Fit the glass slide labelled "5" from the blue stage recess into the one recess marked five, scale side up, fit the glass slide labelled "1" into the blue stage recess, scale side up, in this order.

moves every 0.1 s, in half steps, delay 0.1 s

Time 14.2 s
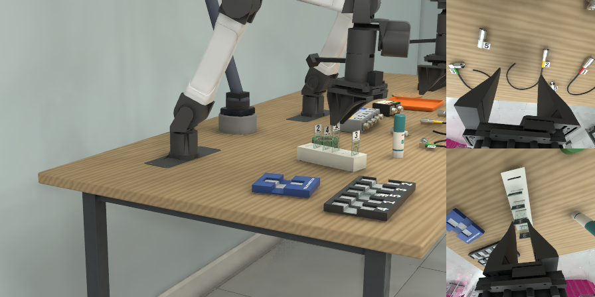C513 R560570618494600503569502573025 L634569709498600500558501581075

hold
hold
R499498496
hold
R500500494499498501500
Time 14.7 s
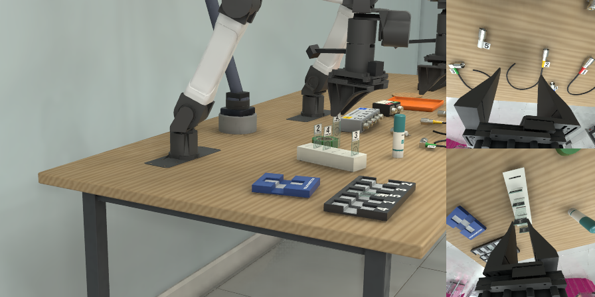C513 R561566618495600503569501573025 L634569709498600500558501581075

R496502482496496496500
R491502469493492487500
R489502455490488482500
R481500445489488475500
R479494436486486463500
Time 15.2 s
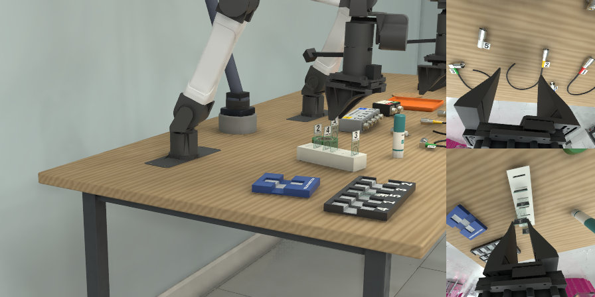C513 R559568615496600502567501574025 L634569709498600500558501581075

R472492429484484453500
R463496424481482448500
R459498420479480445500
R460498418477478443500
R463496418476476442500
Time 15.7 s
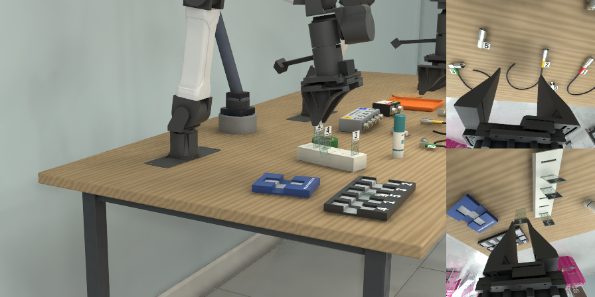C513 R548569604518598495563492577025 L634569709498600500558501581075

R466492415474474441500
R466488412473474439500
R464490414470474439500
R462494417470474442500
R457506424472480449500
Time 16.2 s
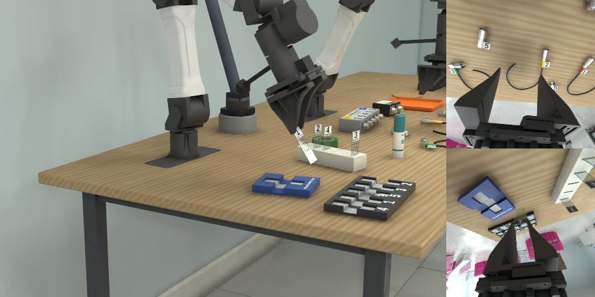C513 R536570589546587485556485582025 L634569709498600500558501581075

R456516431474484458500
R463522449484492470500
R473522468491496483500
R489512483494498489500
R500506492496496493500
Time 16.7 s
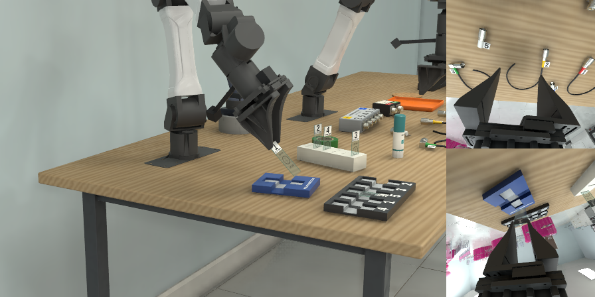C513 R526574578560577478553482583025 L634569709498600500558501581075

hold
hold
R500512497503500500500
R499520496507504504500
R496526493509506506500
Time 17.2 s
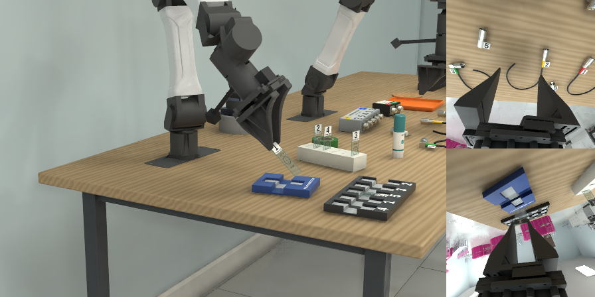C513 R526574578562575478552482584025 L634569709498600500558501581075

R493526490507504504500
R493518484500498503500
R493510479492492500500
R494508477484484501500
R497506480482478504500
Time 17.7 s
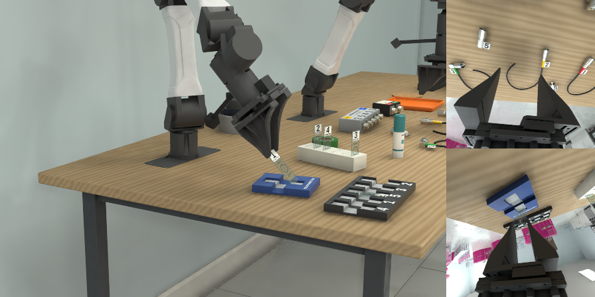C513 R525578577560578480552481583025 L634569709498600500558501581075

R497506483477476509500
R496508484477474511500
R493512487476472516500
R489518492477470520500
R480520500482474524500
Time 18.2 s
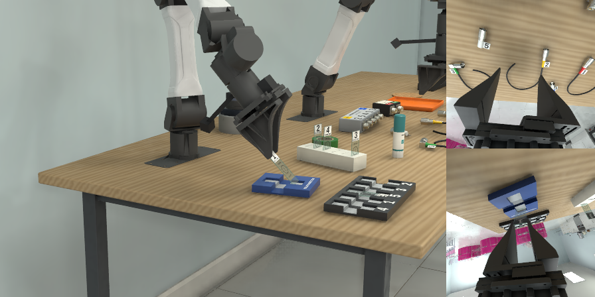C513 R525578577561578482540489591025 L634569709498600500558501581075

R473522510486482531500
R465526513496490538500
R460528514506496548500
R459530513513502552500
R462534510517506557500
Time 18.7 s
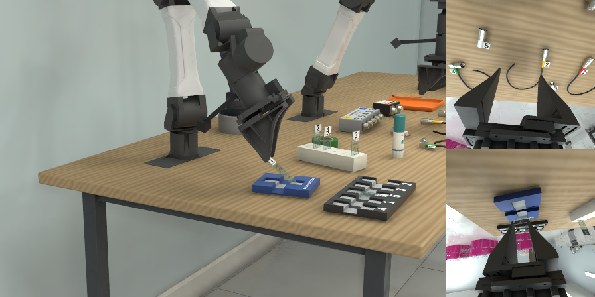C513 R523581578550585483532499595026 L634569709498600500558501581075

R469536509519506555500
R476536507517504551500
R489530503514502537500
R497524500510500524500
R500514500
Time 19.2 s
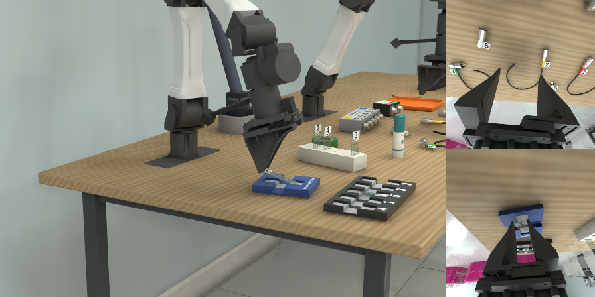C513 R521586578526596492532499595026 L634569709498600500558501581075

hold
R503504500
hold
R506504500501500501500
R511510500503502497500
R518514501506502494500
R518518501
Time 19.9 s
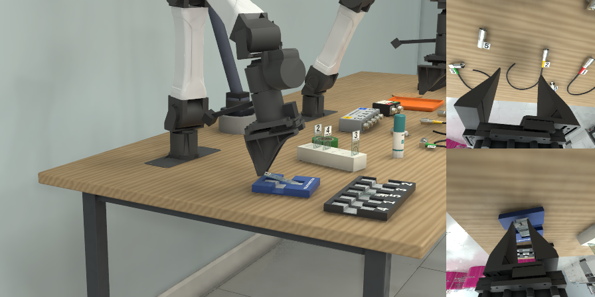C513 R520588579523597494532499595025 L634569709498600500558501581075

R516522501507502496500
R513520501
R510518501506500497513
R508516500
R508514500504500499500
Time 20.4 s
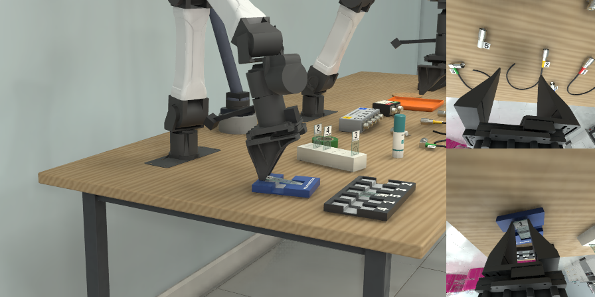C513 R522589579524597497533495594037 L634569709498600500558501581075

R506514494
R506512494501500501500
R501498493501502513500
R504484490503506525500
R521480482503504534500
R540480477502502535500
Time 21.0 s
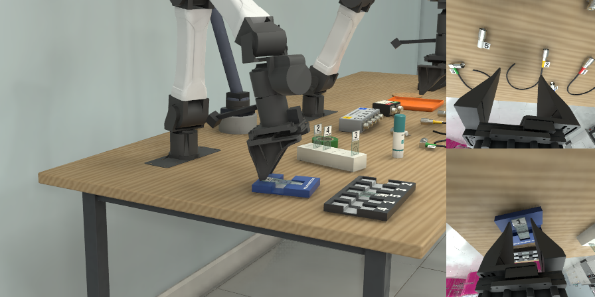C513 R522589579520598498534495594038 L634569709498600500558501581075

R544492479500500525500
R537510486501500516500
R520520491501502507500
R508524494500502503500
R496528499500500503500
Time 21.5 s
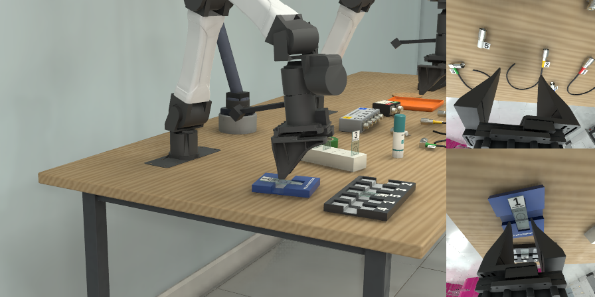C513 R530588575510599498532499595038 L634569709498600500558501581075

R486530506501500504500
R480532509
hold
R489516503501498504500
hold
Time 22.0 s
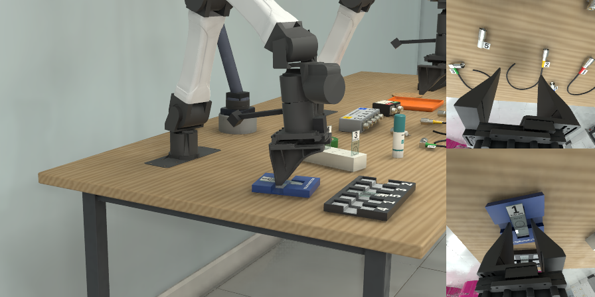C513 R529591576509600499533498594038 L634569709498600500558501581075

hold
R497504494497498503500
R500498492494498503500
R500496492
hold
R500498492
hold
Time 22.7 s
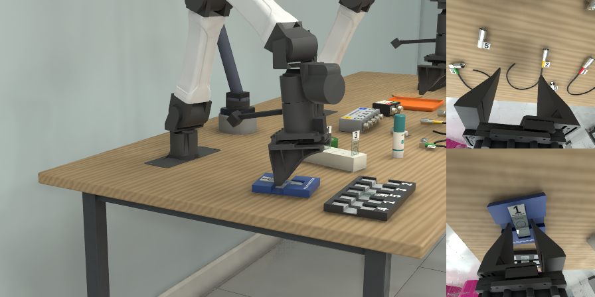C513 R529591576508600498532500595038 L634569709498600500558501581075

hold
R501498493497498500486
hold
hold
R501498493496498499497
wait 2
R508496494496500496500
R523490497496500487500
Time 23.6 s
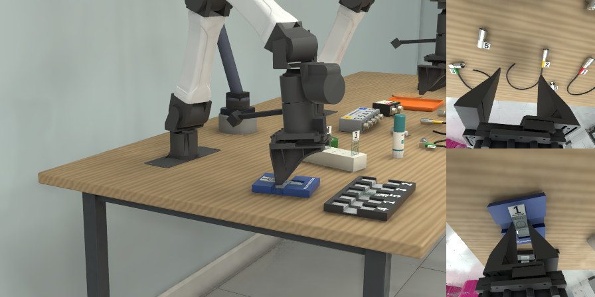C513 R529591576508600497532500595025 L634569709498600500558501581075

R530488496496502484500
R530488493496502482500
R527494493496502484500
R517506497499502490500
R506512500499502496500
R500512497496502499500
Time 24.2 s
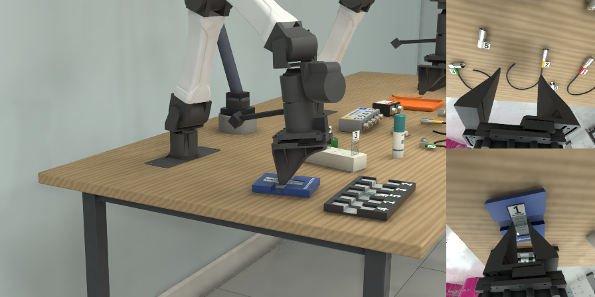C513 R530591575512599497532499595025 L634569709498600500558501581075

R499508496494502497500
R496502499493502499500
R496500499
hold
hold
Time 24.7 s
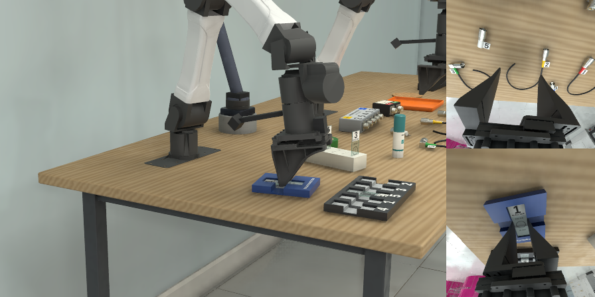C513 R530592575513599496532500595025 L634569709498600500558501581075

R497500500496502499511
hold
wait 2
R499486499497502500500
R494468500499502501500
R490448504500502503539
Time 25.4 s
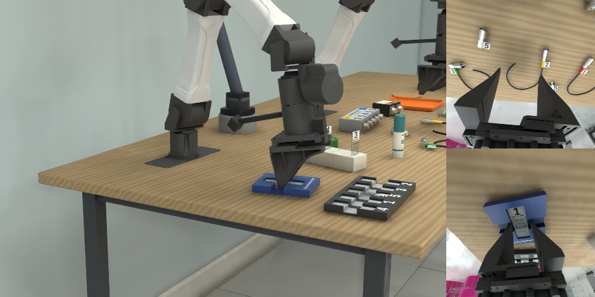C513 R530592575512599496533500595036 L634569709498600500558501581075

R487426510501502504500
R486406514500502503500
R476394524500502503500
R472392531499502501500
R476392530496500499500
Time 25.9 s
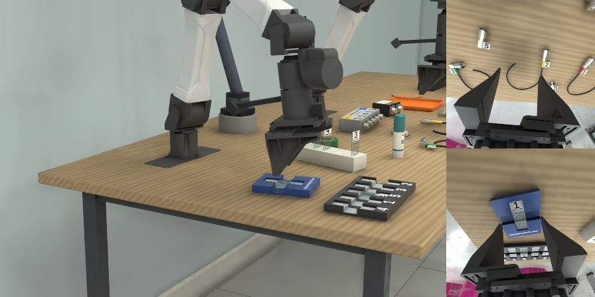C513 R529583577511599497533500595075 L634569709498600500558501581075

R485408524493500496500
R492434514
hold
hold
hold
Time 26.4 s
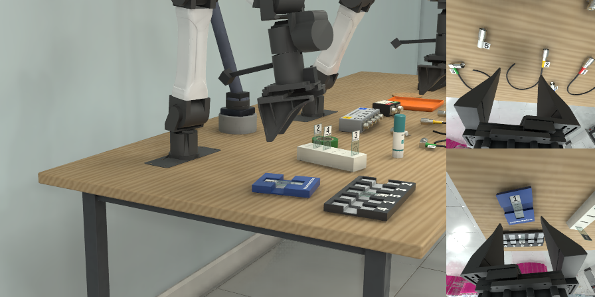C513 R526570580514599494532501595075 L634569709498600500558501581075

hold
hold
hold
hold
hold
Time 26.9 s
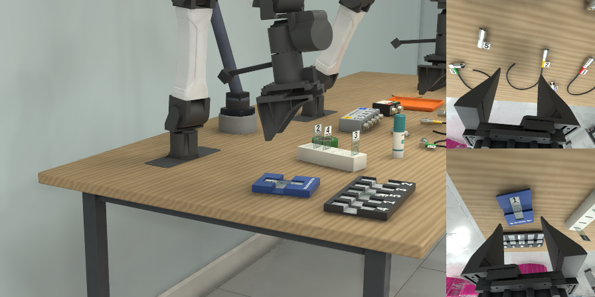C513 R526570581513599495532501595075 L634569709498600500558501581075

hold
hold
hold
hold
hold
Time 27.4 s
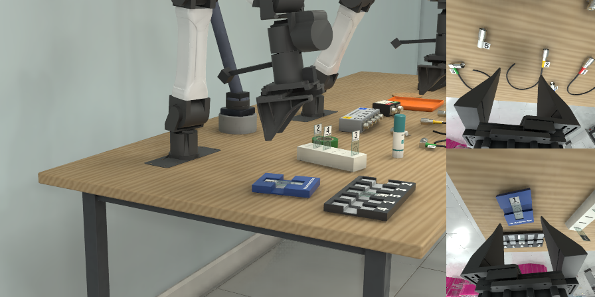C513 R526570581513599495532501595075 L634569709498600500558501581075

done
